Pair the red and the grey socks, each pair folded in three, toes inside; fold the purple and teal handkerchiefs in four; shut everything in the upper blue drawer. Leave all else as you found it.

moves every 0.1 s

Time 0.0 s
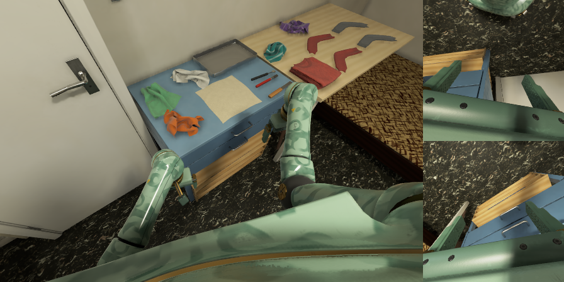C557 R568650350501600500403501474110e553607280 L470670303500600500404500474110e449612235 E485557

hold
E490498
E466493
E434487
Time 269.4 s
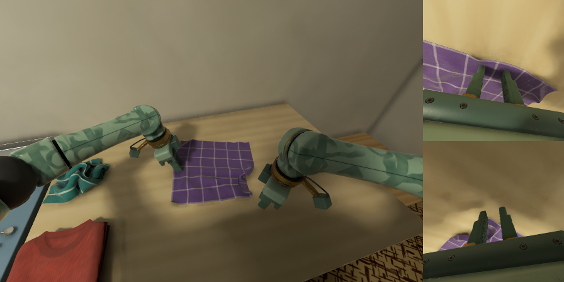C541 R537614315487599509442500419022e612561282 L473624355530595506481500598031e412565295 E500542

R495493506498516499506
R494493505498516498500
R494493505499516498505
R495493505499516499500
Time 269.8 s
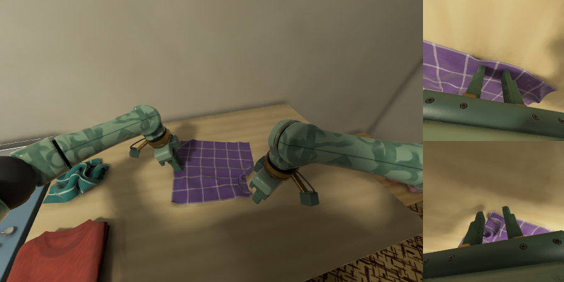C541 R535611317491599510423500436033e608558286 L473624355530595506481500598031e412565295 E500542

R495493505498516499506
R495493506498516499500
R494493505499516499506
R495493505499516498500
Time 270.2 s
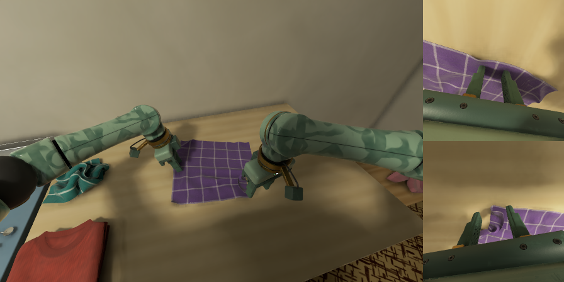C541 R533608320495599509410500457045e604554290 L473624355530595506481500598031e412565295 E500542

R495494505499515498500
R497496503499509499500
hold
hold
hold
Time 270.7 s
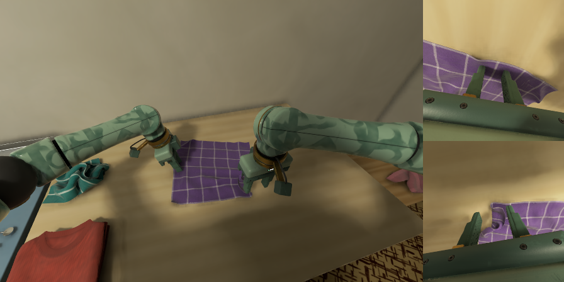C541 R532607321497600508406500467045e601551292 L473624355530595506481500598031e412565295 E500542

R496502501501501494497
R493504503502502488495
R492504504503502485500
R493504503503503484500
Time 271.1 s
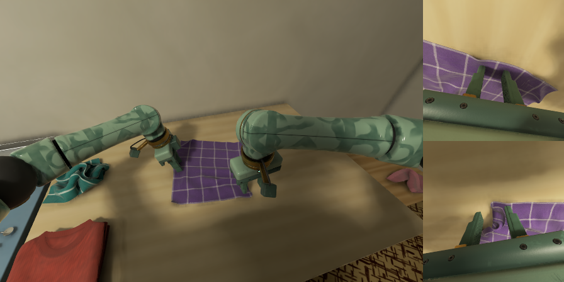C541 R529608322512599511406515470040e592548297 L474624355530595506481500598031e412565295 E500542

R493503503503503485500
R492503504503502485495
R492503504503502485500
R492503503503502485500
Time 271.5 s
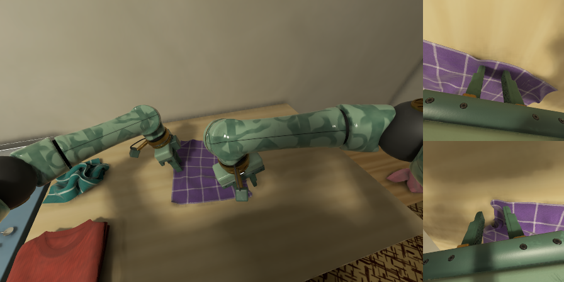C541 R526610324535593514411538474035e575542302 L473624355530595506481500598031e412565295 E500542

R492502503503502485500e461495504
R492502503503502485495
R492503503503503485500
R492503503503503486500
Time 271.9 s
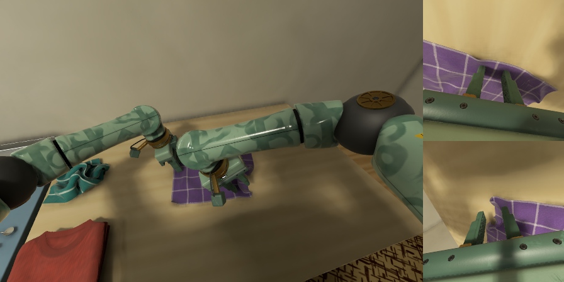C541 R523612325556581515421558480030e557541303 L473625355530595506481500598031e412565295 E500542

R496509503502501492500
R501516503
R505519503
R505517503500500500500
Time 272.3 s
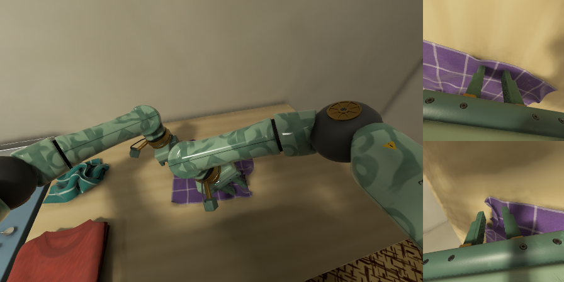C541 R522618327562577516426564482030e552545303 L473625355530595506481500598031e412565295 E500542

R508511503
R512504503
R514500503
R512499503e514502501
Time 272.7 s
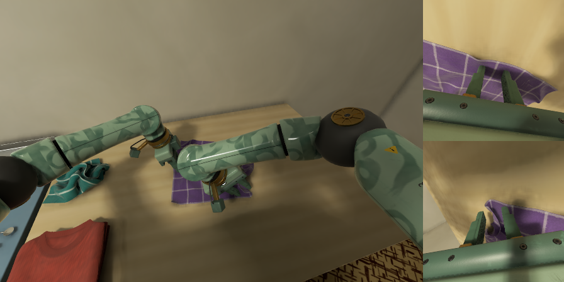C541 R527621328562576516426564482030e555547303 L473625355530595506481500598031e412565295 E500542

R507500502
hold
hold
R500499500500500500493
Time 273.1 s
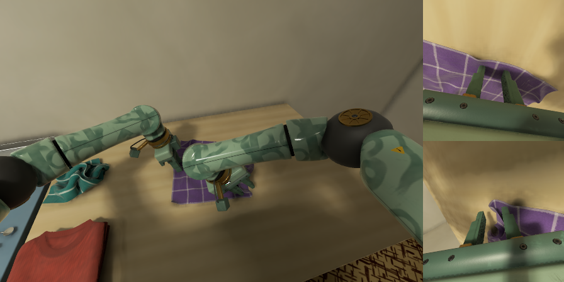C541 R529621328562577516426564482030e558548303 L473624355530595506481500598031e412565295 E500542

hold
R500500500500500500492
hold
hold
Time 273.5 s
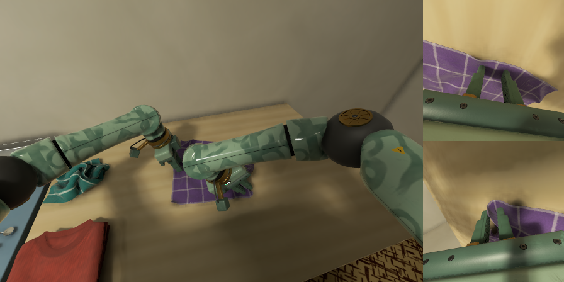C541 R529621329562577516426564482015e558548303 L473625355530595506481500598031e412565295 E500542

R500499499500500500493
hold
R500500500500500500503
hold
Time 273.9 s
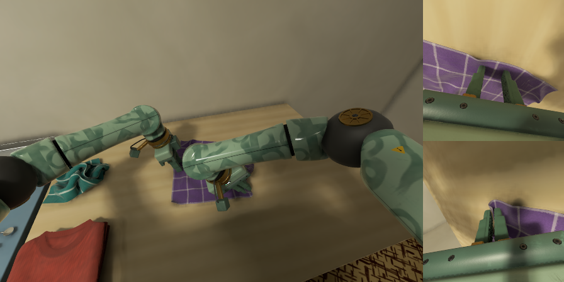C541 R529621328562577516426564482007e558547303 L473625355530595506481500598031e412565295 E500542

hold
R500499500500500500495
hold
hold
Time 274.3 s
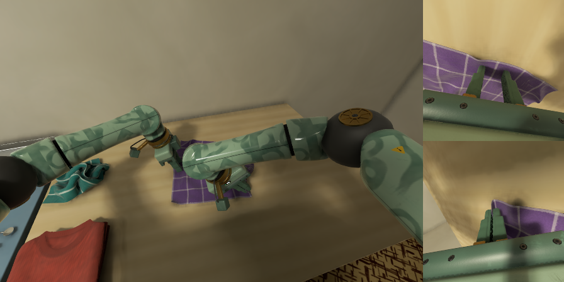C541 R529621329562577516426564482002e558547303 L473625355530595506481500598031e412565295 E500542

hold
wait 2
R502499499499501506500
R503498497497502513500
R504497497497503515500
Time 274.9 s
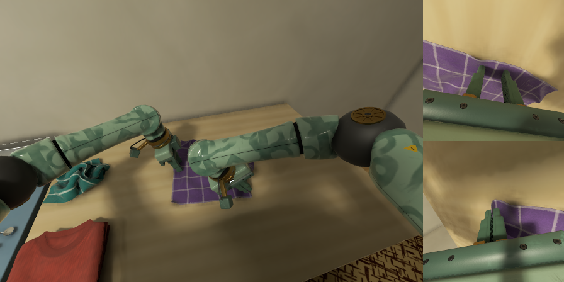C541 R530620328555582514420557481002e564547303 L473624355530595506481500598031e412565295 E500542

R503497497497503515500
R502497497497503515500
R503497497497503515500
R503497498497503515500
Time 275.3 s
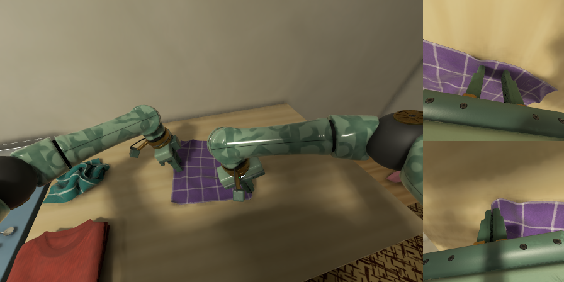C541 R531619327535593508408536483002e578548301 L473624355530595506481500598031e412565295 E500542

R503496498497503515500
R503496497497503515500 L500502499500502500500
R502496497497503515500 L500502499500504500500
R502495498497503515500 L500502499500505500500
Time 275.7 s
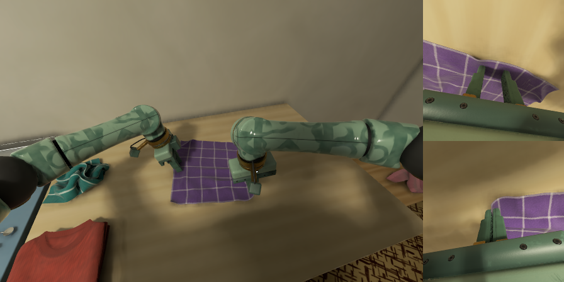C541 R532617326513599503402514487002e590551297 L473624355531595505484500599031e412565295 E500542

R502496498497503515500 L500502499500505500500
R502500497498503515500 L500502499500505500500
R500504495499503515500 L499502499500505500500
R500505495499503514500 L499502499500505500500
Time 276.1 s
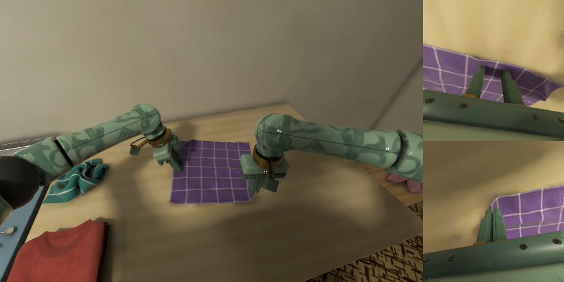C541 R533617324491600500401491491002e601556291 L473624354531595503491500600031e413565295 E500542

R500505495499503514500 L500502499500505500500
R500505495499503515500 L500502499500505501500
R499505495500503515500 L500502499500505501500
R500505495500504514500 L500502499500505500500
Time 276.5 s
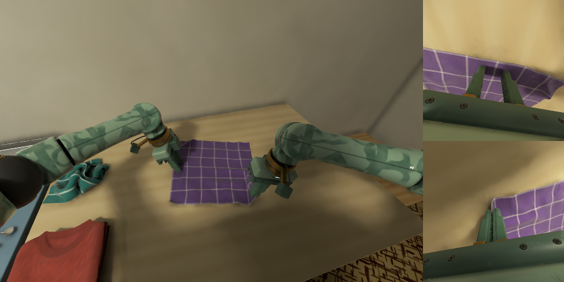C541 R532619322469595500405469495002e610562283 L474625354531595501499500600031e414565296 E500542

R500505495499503514500 L499502499500504500500
R500504496499503515500 L499502499500503500500
R500504496499503515500
R500504495500503515500
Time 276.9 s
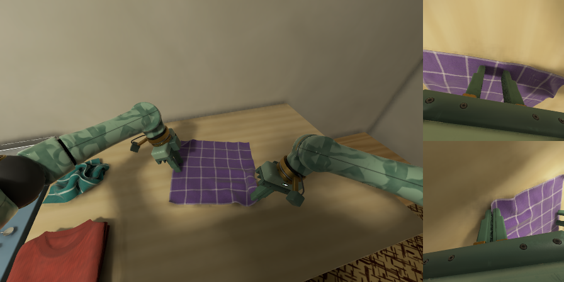C541 R532621320449586501414449500002e616567275 L474624354532595499503500600031e415565296 E500542

R500503496500503513500
R501501498500502508500
R500500499
hold
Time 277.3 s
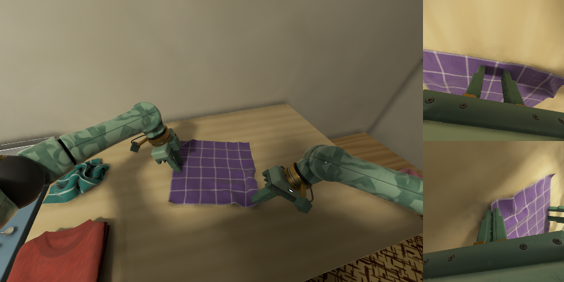C541 R533622319438579502421438502002e619569270 L474625354532595499503500600031e415565296 E500542

hold
R500500500
R502500500
R505500500
R506500500500500500510
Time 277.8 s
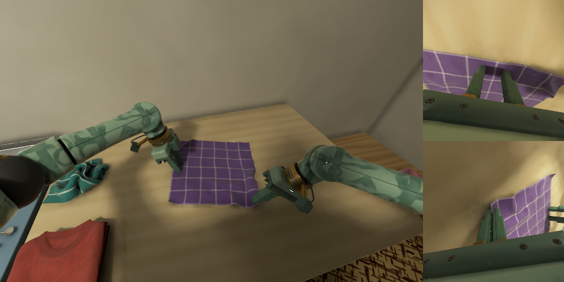C541 R533622319439579502421439502002e620569269 L474625354532595499503500600031e415565296 E500542

R504499500500500500507
R502499500500500500512
hold
R504500500
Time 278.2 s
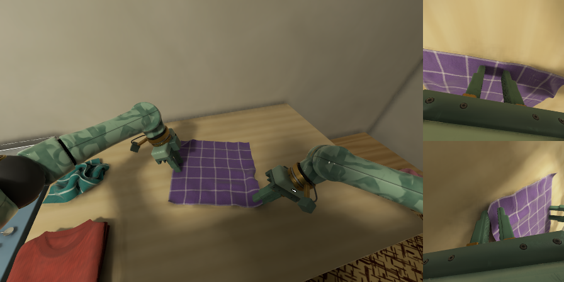C541 R535622319439579502421439502016e620569269 L474625354532595499503500600031e415565296 E500542

R512499500
R518497499
R519497499
R515496501501498499505
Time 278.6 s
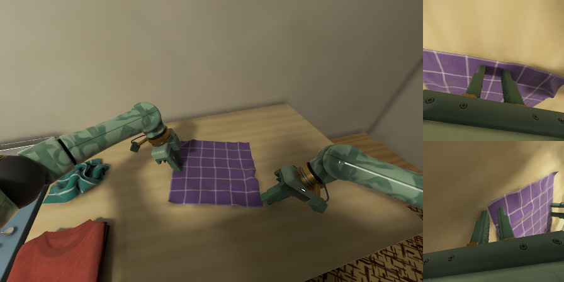C541 R541621319439579502421439502016e623567265 L474625354532595499503500600031e415565296 E500542

R509493505504493497500
R503490508507489496504
R500490508508487496500
R500490508508487495503
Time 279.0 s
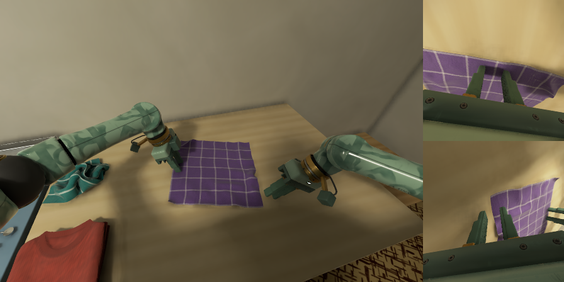C541 R544618322442582501419443485024e623565267 L474625354532595499503500600031e415565296 E500542

R501489509509488495500
R501489508509488495503
R501489508508488495500
R500492509507487496500
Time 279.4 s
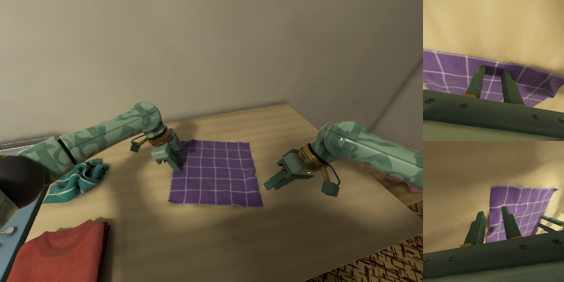C541 R545613326449586502420453463030e621563271 L474625354531595499503500600031e415565296 E500542

R497498511507486497500
R494502512508485496500
R493503513508484496500
R494503513507484497500
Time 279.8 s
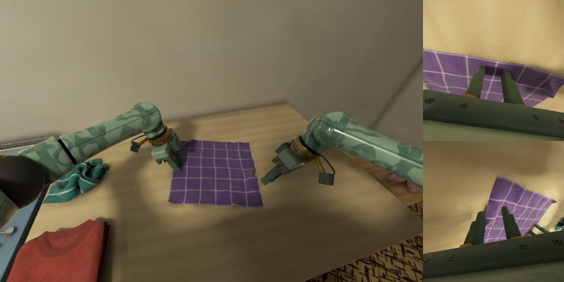C541 R543613331454589500429463441030e616564277 L474625354531595499503500600031e415565296 E500542

R494503512507484497500
R494503512508484496500
R494503513508485496500
R494503513507485497500
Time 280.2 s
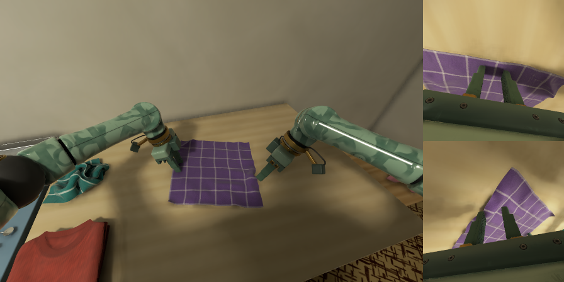C541 R540615337458591499444474421030e609566282 L474625354531595499503500600031e415565296 E500542

R494503513507484497500
R494503513508484497500
R494503513508484497500
R494503512508484496500
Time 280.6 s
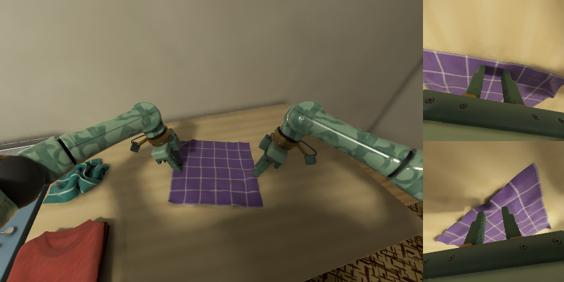C541 R538616343463593499465485408030e603567286 L474625354531595499503500600031e415565296 E500542

R494502513508485496500
R494502513508485496503
R494503513507484497500
R495502511506487498500
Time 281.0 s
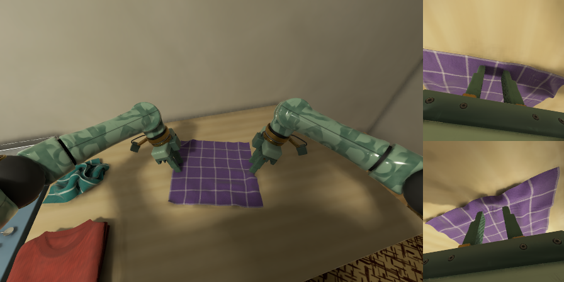C541 R535617349468595501488497401033e596567290 L474625354531595499503500600031e415565296 E500542

hold
R499500501501499499500
hold
hold
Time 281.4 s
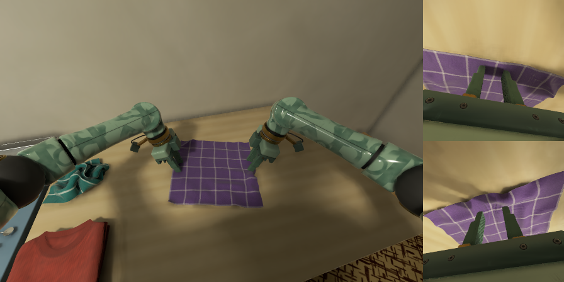C541 R534618350469595502493500400033e594567291 L474625354532595499503500600031e415565296 E500542

hold
hold
R499509500
R497518500
R497515500
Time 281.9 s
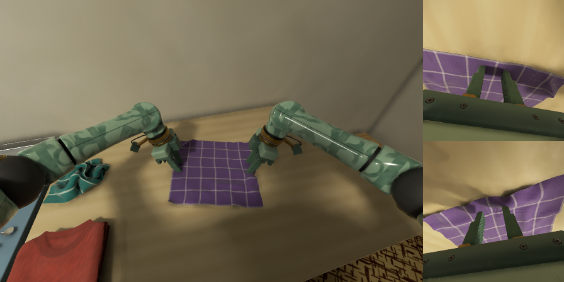C541 R534622350469595502493500400033e593569291 L474625354532595499503500600031e415565296 E500542

R499508500
R500505499
R500504499
hold
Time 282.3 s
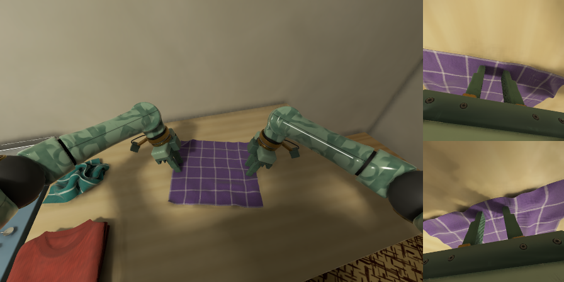C541 R533624350469595502493500400033e593571290 L474625354532595499503500600031e415565296 E500542

R500502500500500500497
R500502500500500500494 L499502499500500501496
hold
hold
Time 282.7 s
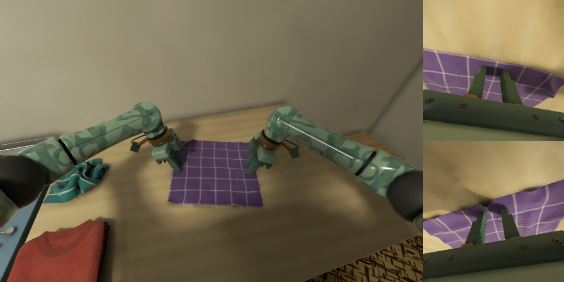C541 R533624350469595502493500400027e593571290 L474625354531595499503500600027e415565296 E500542

hold
R500502499500500500495 L500502499500500500495
hold
hold
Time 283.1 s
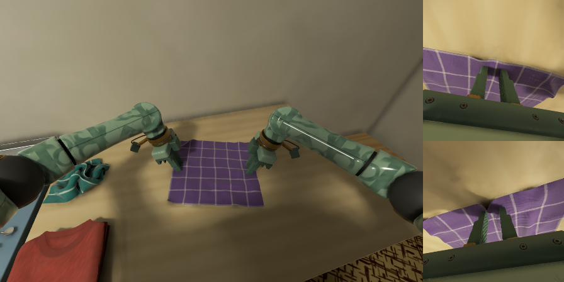C541 R534624350469595503493501400022e593571290 L474625354531595500503500600022e415565296 E500542

R500502499499500500496 L499502500499500500496
hold
hold
hold
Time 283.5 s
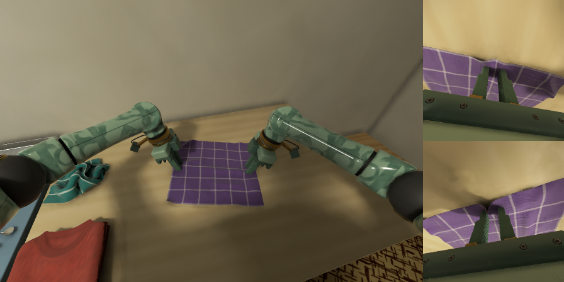C541 R533624350469595502493500400018e593571290 L474625354531595499503500600018e415565296 E500542

R500502499500500500495 L500502500501500500495
hold
hold
hold
R500502499500500500496 L499502500500500501496
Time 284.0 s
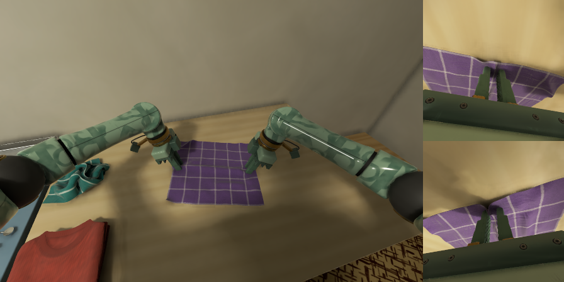C541 R533624350469595503493501400013e593571290 L474624354531595499503500600013e415566296 E500542

Le500497501
hold
hold
hold
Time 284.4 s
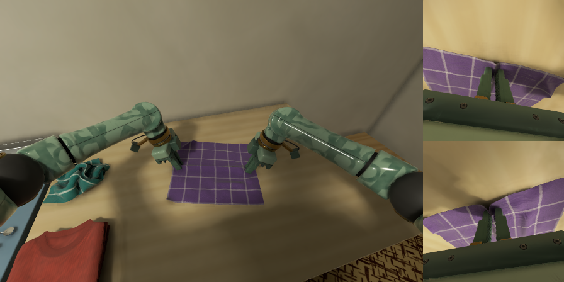C541 R533624350469595503493501400009e593571290 L474625354531595499503500600009e415565296 E500542

R500502500499499499497 L499502500500500500497
hold
R500502499500500500504 L500502499500500500505
hold
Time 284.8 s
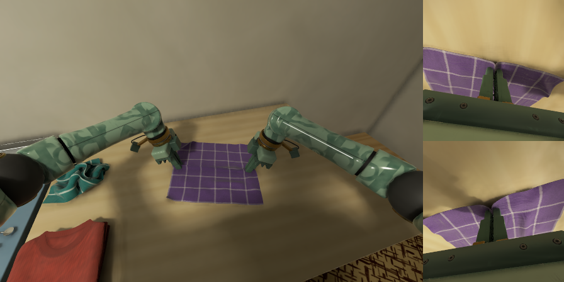C541 R533624350469595502494500400003e593571290 L474625354531595499504500600005e415565296 E500542

R500502499500500500495 L500502500499500500495
hold
hold
L499502499
hold
